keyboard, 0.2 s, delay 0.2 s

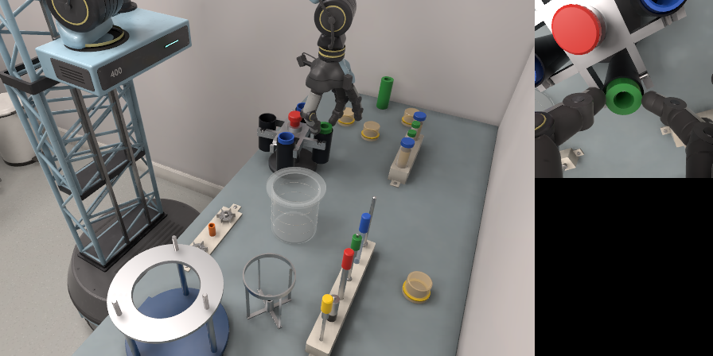R 147 584 908, 0 100 1, 77 -1 63, 37, tips 0 -31 176, 30 96 176, 0 29 178, -30 95 176. Base. Camera 746, 0 65 76, 100 0 0

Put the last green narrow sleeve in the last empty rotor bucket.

> d14 r17 w19 k1 q8 l1 z14 thumb 0 -1 0 index 0 16 -9 middle 0 2 0 ring 0 12 -6
